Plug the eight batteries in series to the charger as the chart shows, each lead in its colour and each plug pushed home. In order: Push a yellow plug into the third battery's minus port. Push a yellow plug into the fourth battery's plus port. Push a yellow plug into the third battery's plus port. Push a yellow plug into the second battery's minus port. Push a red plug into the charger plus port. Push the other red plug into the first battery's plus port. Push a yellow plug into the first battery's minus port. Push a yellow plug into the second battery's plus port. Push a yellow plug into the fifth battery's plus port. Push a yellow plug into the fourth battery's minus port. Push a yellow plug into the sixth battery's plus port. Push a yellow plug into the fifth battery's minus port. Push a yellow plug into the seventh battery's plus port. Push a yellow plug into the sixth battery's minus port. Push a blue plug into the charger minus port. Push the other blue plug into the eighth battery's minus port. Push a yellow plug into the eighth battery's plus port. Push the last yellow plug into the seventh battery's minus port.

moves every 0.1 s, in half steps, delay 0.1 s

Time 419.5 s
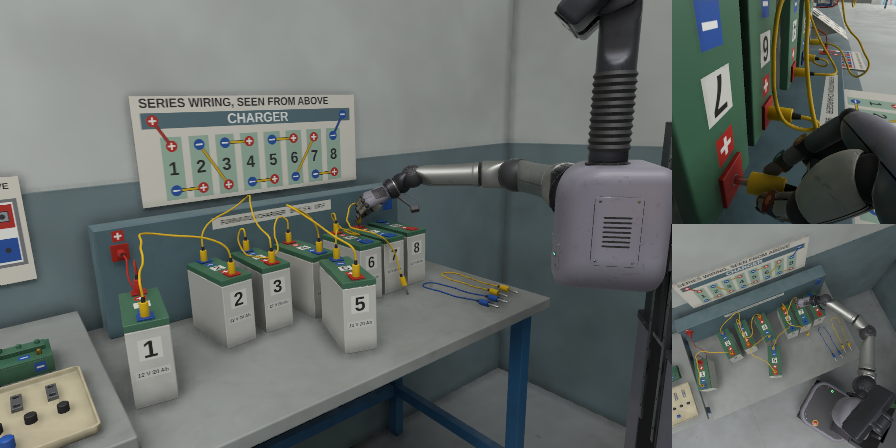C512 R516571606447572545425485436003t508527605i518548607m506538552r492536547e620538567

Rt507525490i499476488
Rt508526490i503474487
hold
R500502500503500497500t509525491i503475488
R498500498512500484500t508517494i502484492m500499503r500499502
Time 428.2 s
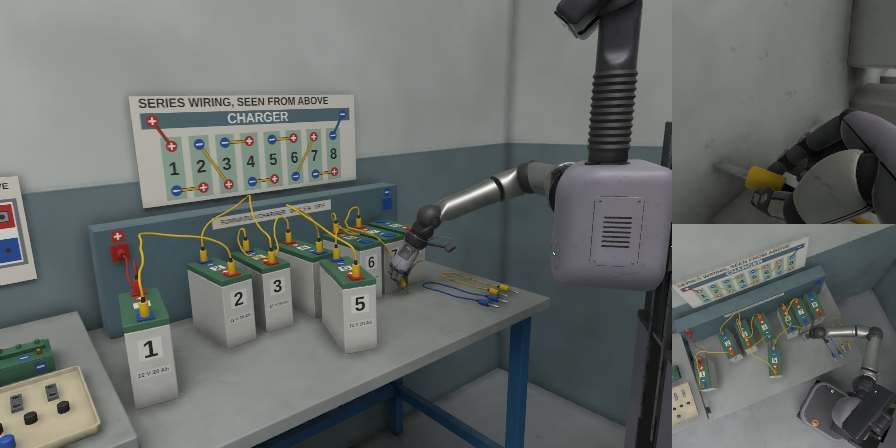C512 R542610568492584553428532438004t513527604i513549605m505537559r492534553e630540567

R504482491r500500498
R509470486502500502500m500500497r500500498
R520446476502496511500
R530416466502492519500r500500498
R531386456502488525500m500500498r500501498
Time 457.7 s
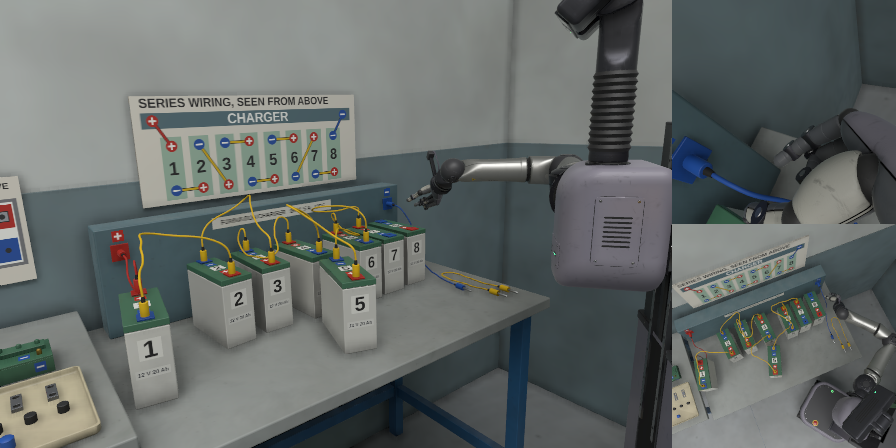C512 R561564622418542539556546569024t512514605i513565606m505536561r492534554e651536562

R535522444538436494500
R533522446535434491500m500500501
R532524450531432491500
R531524454529432490500
R528526457527430490500
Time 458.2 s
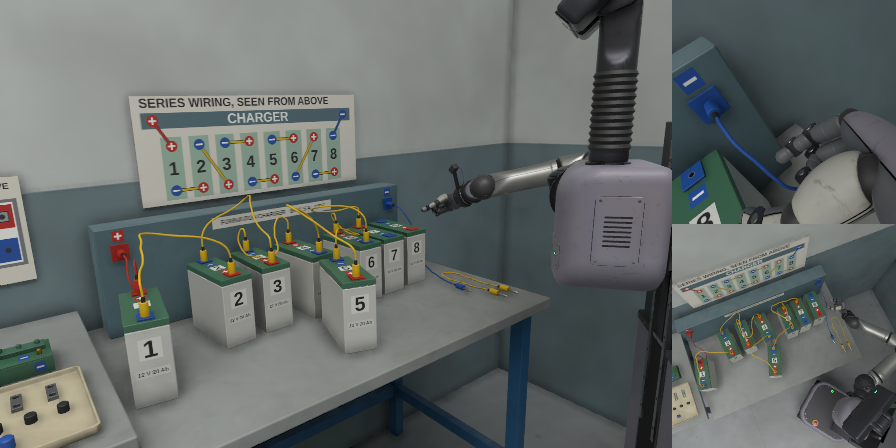C512 R568569610409539509520523595028t512512605i513567605m505536562r492534555e667531553

R528524459527428490500
R525526461525426491500
R523526462524426493500
R521528462526424496500
R519528461526422496500
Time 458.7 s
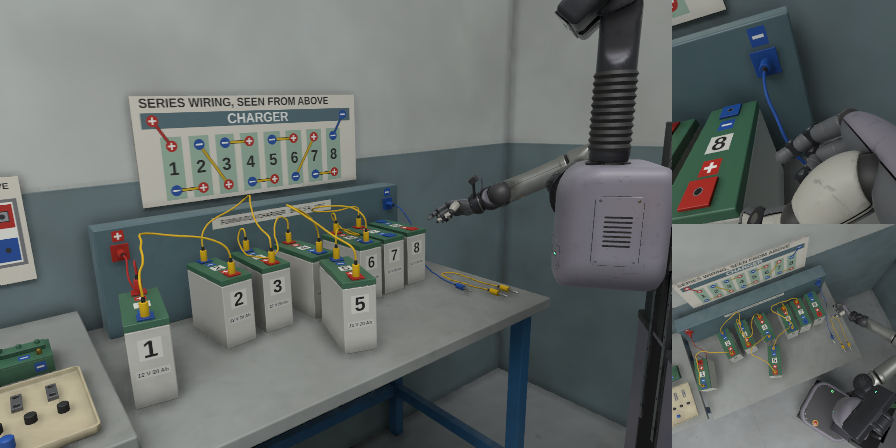C512 R573574602416547473472505596028t512512605i513567605m505536562r492534555e670523549

R519530461525420498500
R519530463527420498500
R519532463529420500500
R517532463529420500500
R515534462529418498500
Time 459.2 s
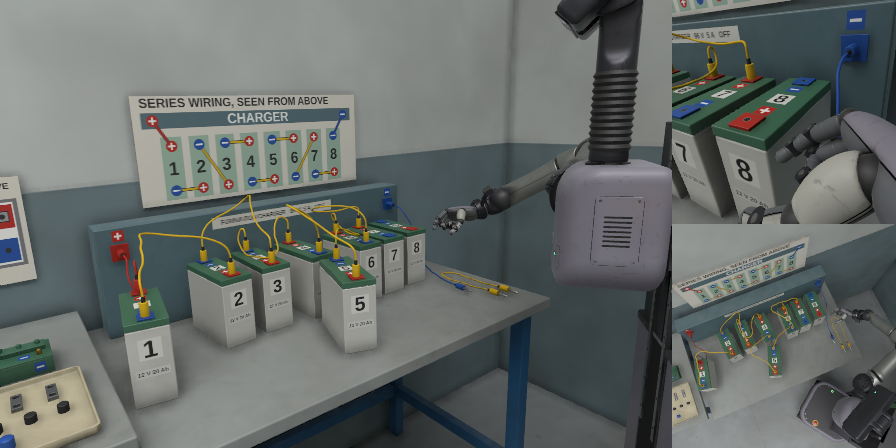C512 R578581594440556443426489567028t512512605i513567605m505536562r492534555e664525554

R512536464529418498500
R512536464528418496500
R512538466524420493500
R510540465521420490500
R510542465517420488500
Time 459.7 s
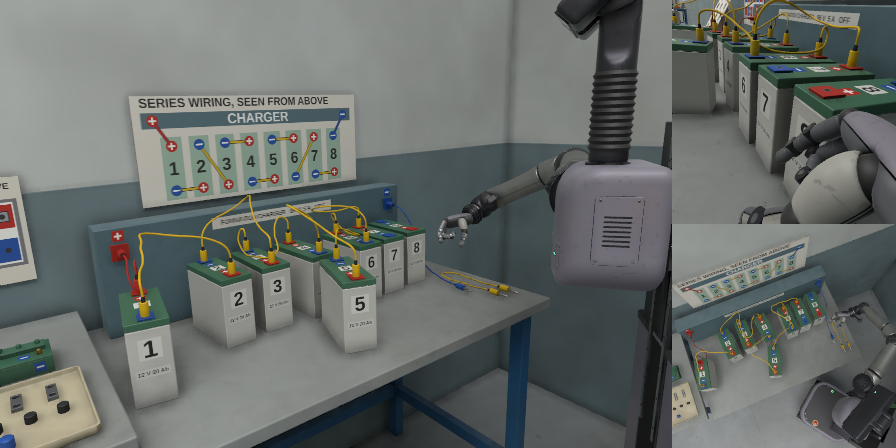C512 R582589586478569431402483514028t512512605i513567605m505536562r492534555e654532561

R508544465514422483500
R508546467511424478500
R505562470509432477500
R505582477506446481500
R504588482505464487500
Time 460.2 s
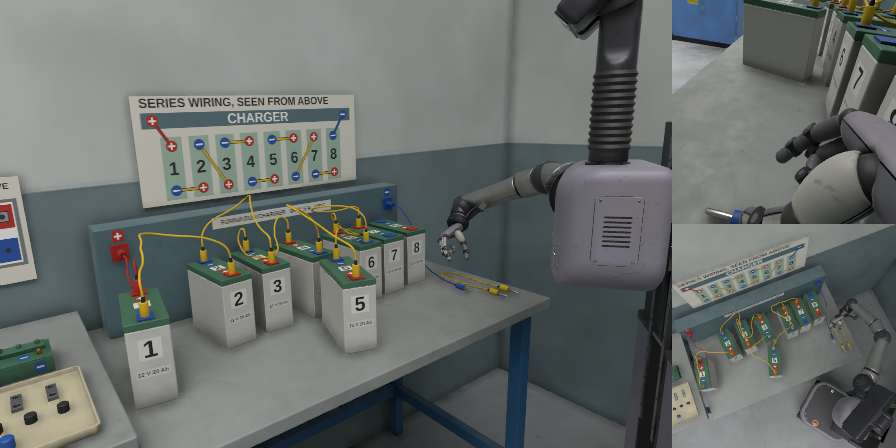C512 R585600580522575438407496462028t512512605i513567605m505536562r492534555e641540565

R502578490504480493500
R501554494
hold
hold
hold
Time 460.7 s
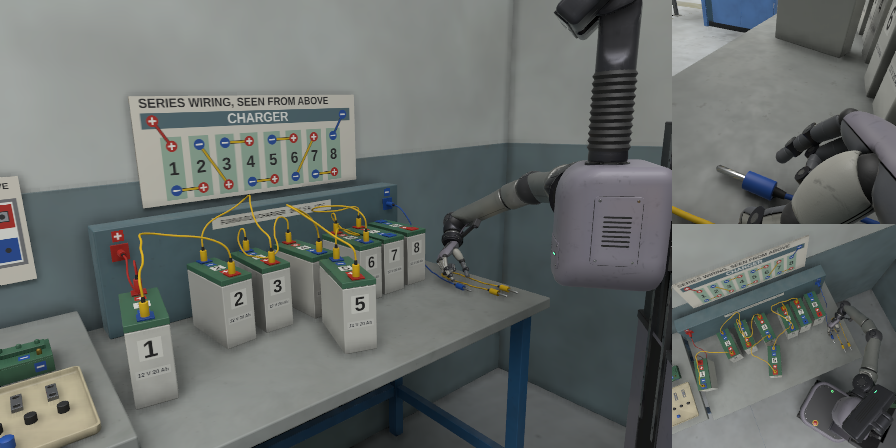C512 R586612579533575442413500451028t512512605i513567605m505536562r492534555e632547566

hold
R499502496t500501500i500499500
R495514487500498500500t500505500i500495500
R491528477500496502500
R493532478t500505500i500495500
R495528485t500505500i500495500
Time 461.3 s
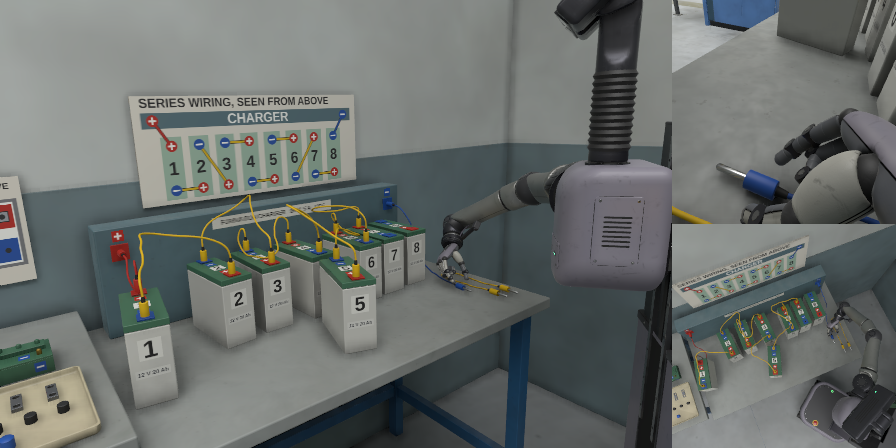C512 R585614578533575443413500451023t512515605i513564606m505536562r492534555e631548566

Rt500505500i500495500
Rt500505500i500495500
Rt500505500i500494500
Rt500505500i500494500
Rt499506500i500494500
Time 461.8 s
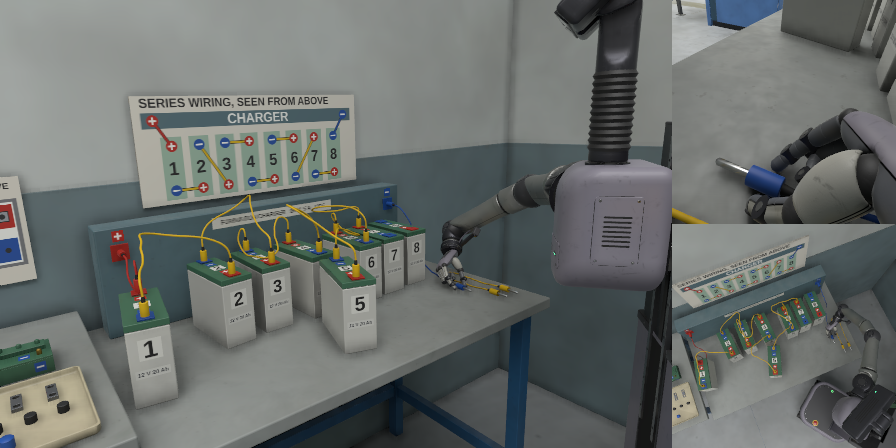C512 R585618576533575443413500450013t513521605i513557606m505536562r492534555e630549566

Rt499505500i500494500
Rt499506500i500494500
Rt499503499i500498499
Rt500511497i502491497m500500499r500500499
R500494498t501519493i503483493m500500497r500500497
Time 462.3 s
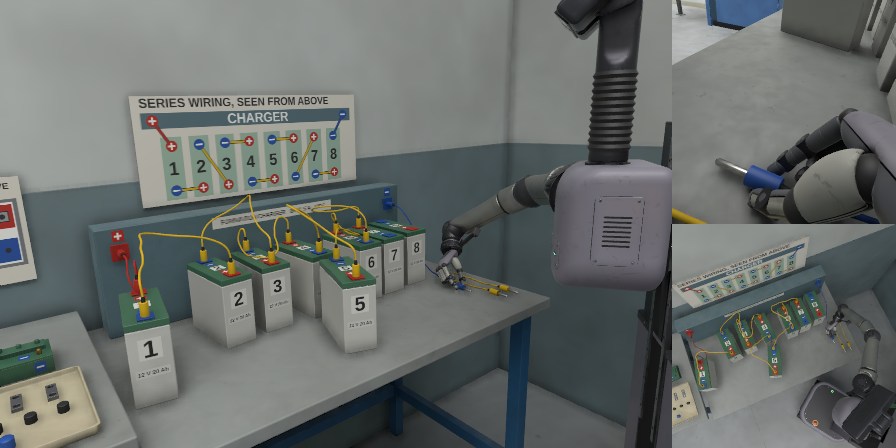C512 R585618576533575443413500450006t514525606i513551606m505536562r492534555e630549566

R501482496t501518494
R501466496t500512496i502488496m500500497
R499436494504500501500m500500497r500500498
R497406497508500500500r500500498
R485376505520500501500m500500497r500500498
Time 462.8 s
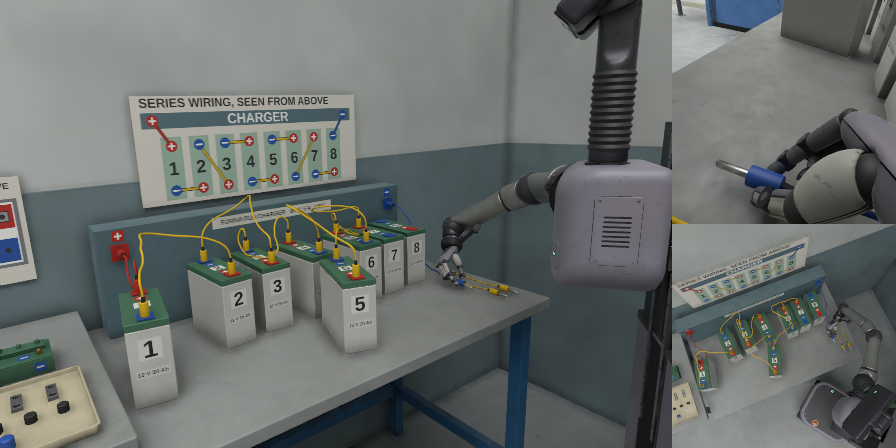C512 R585614576533575443413500450004t513527605i513550606m505537559r492534552e633547566

R471360518533502501500t501512496i502487495r500500498
R452356532548502505500t501515495i502485494m500500497r500500498
R438362547560504507500t502517494i503483493r500500498
R426370557569506512500t502519493i503481492m500500498r500501498
R420378564574506517500t502517494i502483493m500501498
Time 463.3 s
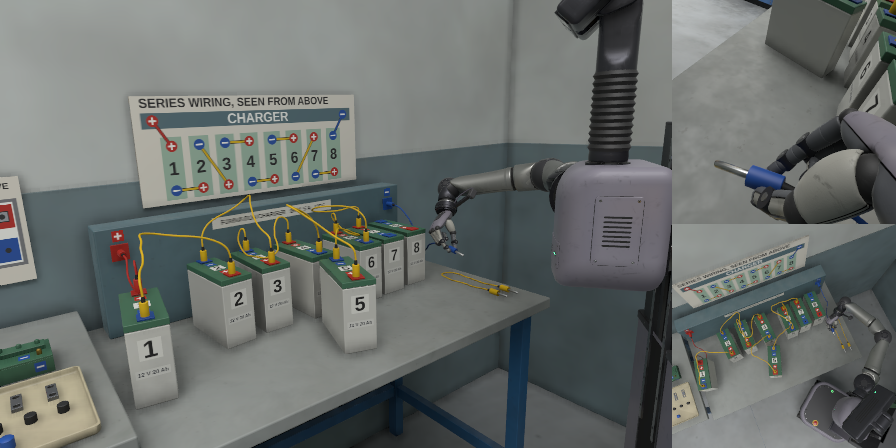C512 R578588581531587463413510451004t513527604i514550605m506537555r492534549e641538566

R417390567577506522500t501511497i499489496
R415400569578508526500t502512496i501488496r499501499
R417412569577506532500t502515495i502486495
R416422571576506536500t502517494i503483494
R416434571574504537500t502519493i503481492e485502503
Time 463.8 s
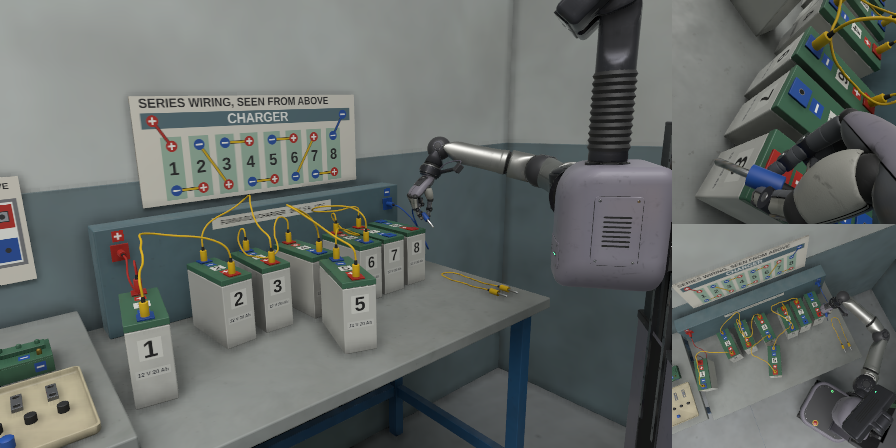C512 R561567596516598511409519464004t513527604i513550606m506538553r491536547e637536566

R416446573573502541500t503521492i504479491e489506504
R416458573572500543500t503523491i504477490e493508503
R418474574570498545500e498508502
R425504569559498538500
R435534561546498531500
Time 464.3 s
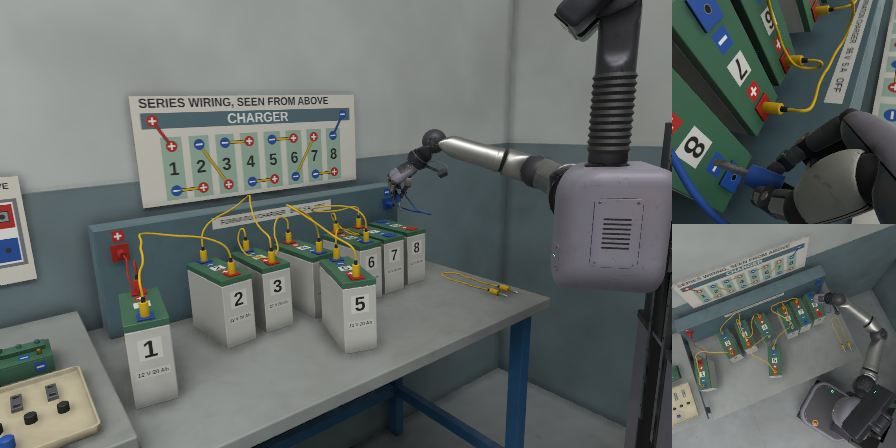C512 R544556613491582556404508474004t513527605i514550606m506538553r491536547e634537567

R452550547530498519500
R470552532518498510500
R486538515
Rt502520492i503481491
R498508500t501513496i501487495
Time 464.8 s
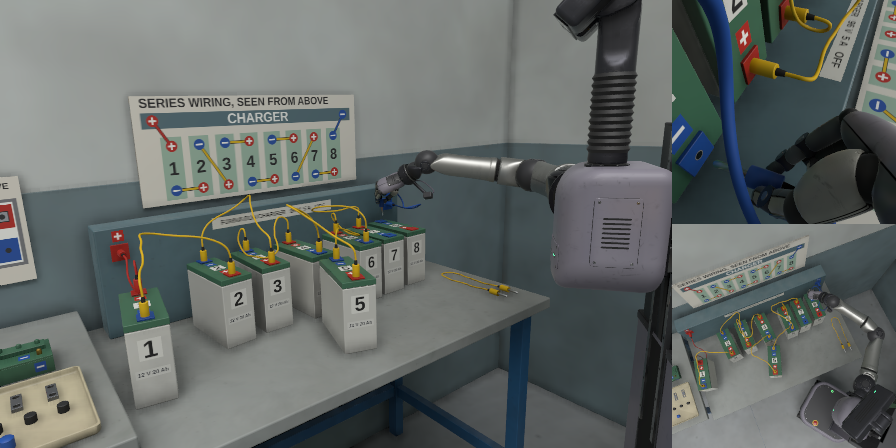C512 R534563623480566572404500473004t513527605i514549606m506538553r491536547e631539567

Rt501511497i502489496
hold
hold
hold
hold
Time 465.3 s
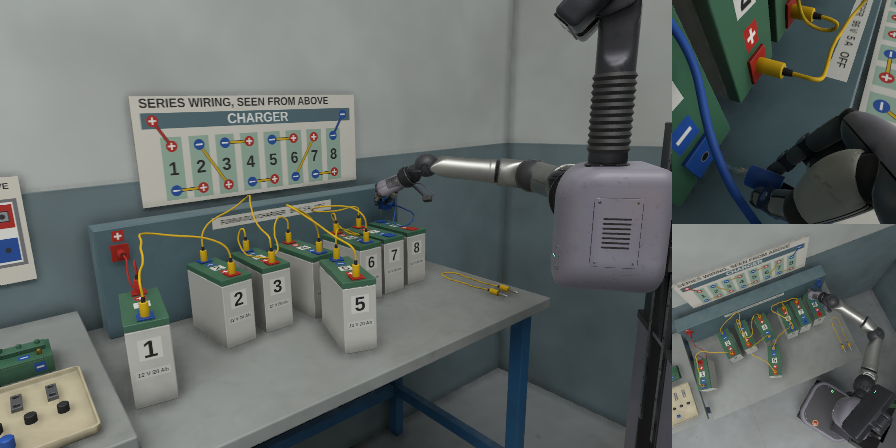C512 R534564623480566573404500473005t513527605i513550606m506538553r491536547e631539567

hold
R500504500496500499500
R500508502492500498500
R500514502492500498500
R500516500
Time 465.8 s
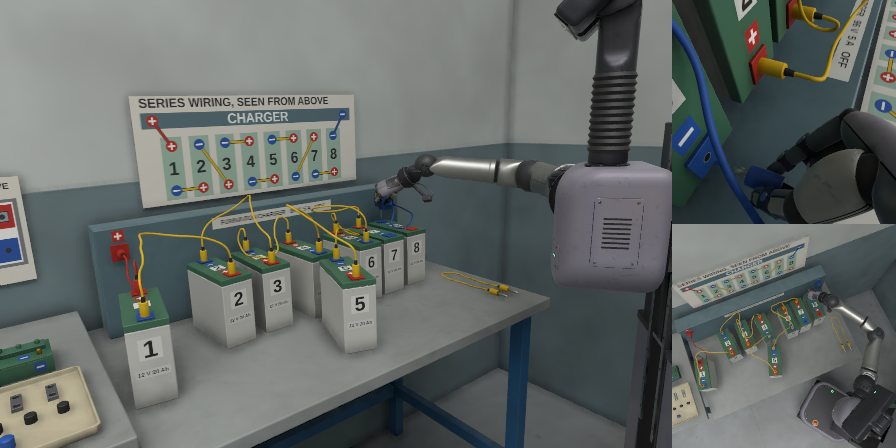C512 R534565623480567571404500473005t513527605i513550606m506538553r491536547e631539567

R500516498
R501516496
R500516498
R500520498
R500522498
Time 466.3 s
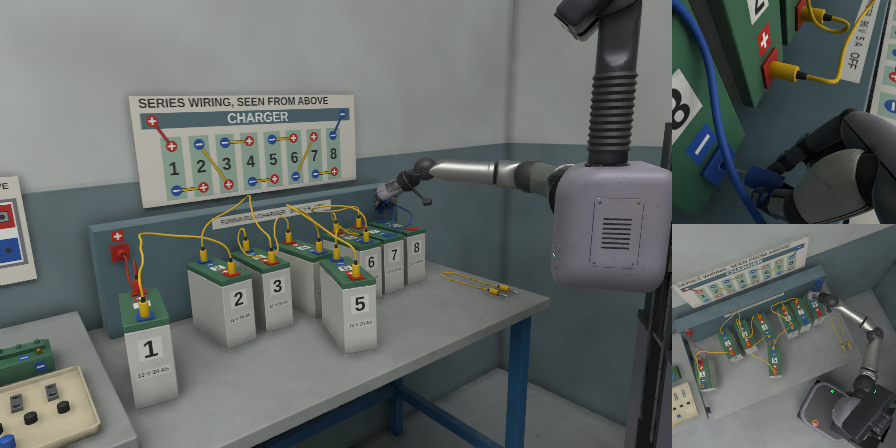C512 R534568623480569570404500473005t513527605i513550606m506538553r491536547e630540567

R500524498
Rt501514495i502486495
Rt503516495i503484494
R500508498t503518494i503482493
Rt504520492i504480491
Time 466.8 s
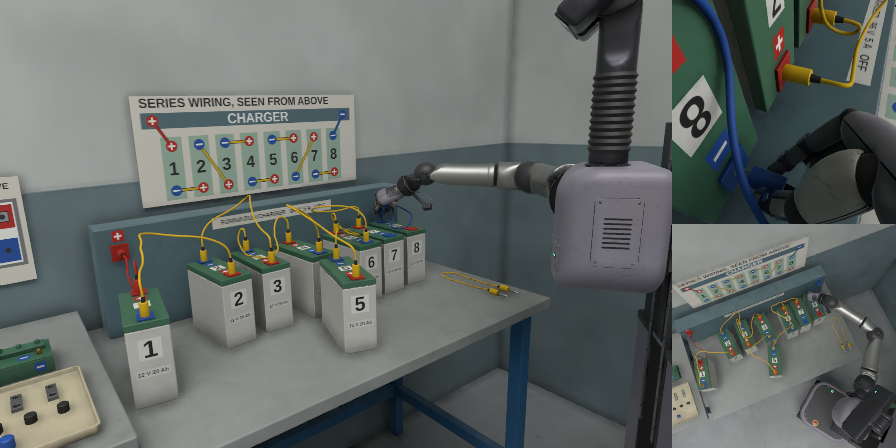C512 R534571623480568570404499473004t512527604i513550606m506538553r491536547e630540567

Rt504522491i504478490
Rt504523491i504477490
R500504500498500498500t503517494i503482493
R500504500497500497500t501506498i500494498
R500500500493500496500t500499500i500501500
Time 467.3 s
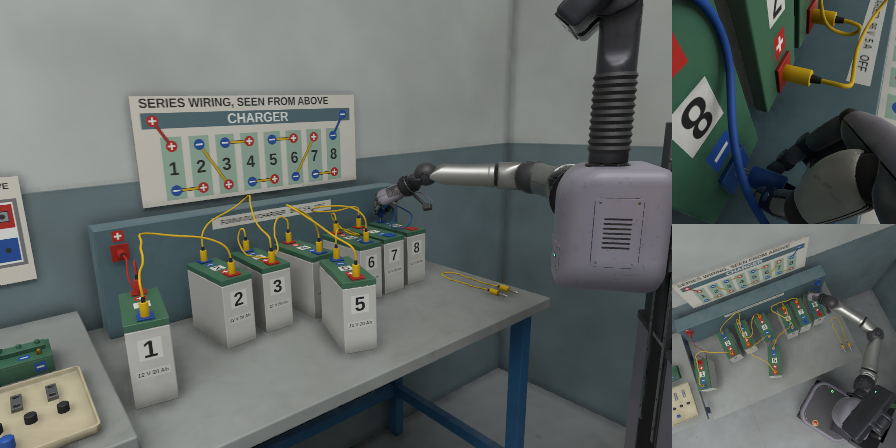C512 R534572623480568570404499473004t512528604i513550606m506538553r491536547e631540567

R500494500491500496500t500498500i500502500
R500486500490500498500t501497500i500503500
R498470500490500498500t501496500i500503500
R498460498490500498500t500494500i499506499m500499504r500499504
R498466498t500497500i499504499m500499503r501498505
